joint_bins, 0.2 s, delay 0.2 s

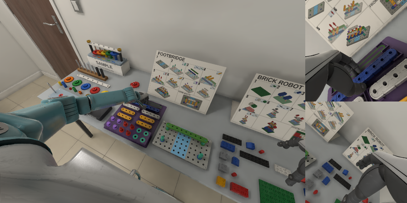R joints 89 81 -103 140 -139 64 -108, 383 -294 253, 0 0 -100, 100 0 0, 96, tips 15 -12 123, 21 106 124, 4 106 125. L joints 40 41 -61 72 26 -38 47, 547 308 21, 3 0 -100, -100 -2 -3, 27, tips 16 -26 124, 24 -67 126, 6 -68 125. Torso joints 397. Base. Camera 110 33 669, 58 28 -77, 43 -90 0

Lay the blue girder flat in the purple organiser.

128 128 128 128 128 128 128 255 128 128 128 128 128 128 128 128 128 130 134 131 146 129 114 130 75 127 127 128 128 128 128 128 128 128 128 128 128 128
